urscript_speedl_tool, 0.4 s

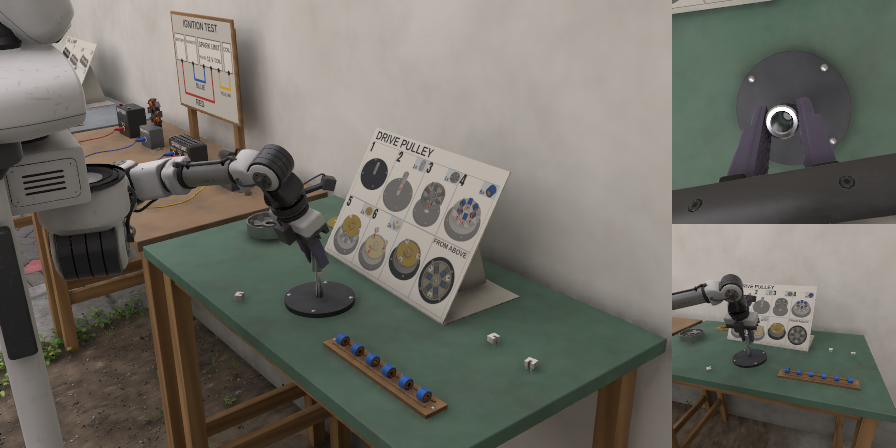R -58 584 1308, 31 91 27, 63 1 -77, 23. Base. Camera 676, -1 37 93, 100 4 0

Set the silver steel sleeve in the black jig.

speedl(in_tool([-0.021, 0.002, 0.049, -0.02, -0.01, -0.01]), a=5)
rq_move(223)
set_base([0.000, 0.000, 0.000])
